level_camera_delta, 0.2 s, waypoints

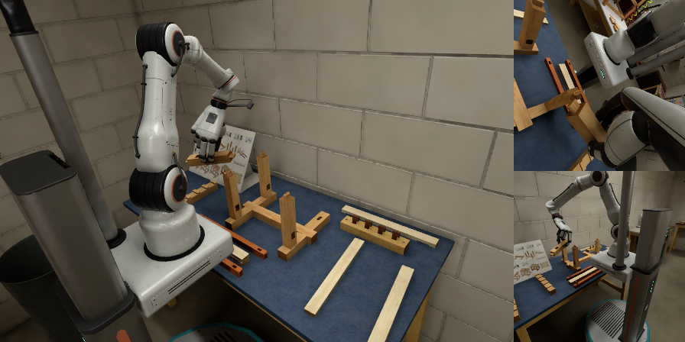R -232 521 1125, -25 94 25, -35 15 -92, 30, tips 21 41 176, 34 91 178, 9 92 178, -14 60 79, -31 59 72. Base. Camera 804, -5 47 88, 100 10 0

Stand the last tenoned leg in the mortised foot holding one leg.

R530470490499533500486t504534488i498483495m499483493r500500500l501500501 B500500500
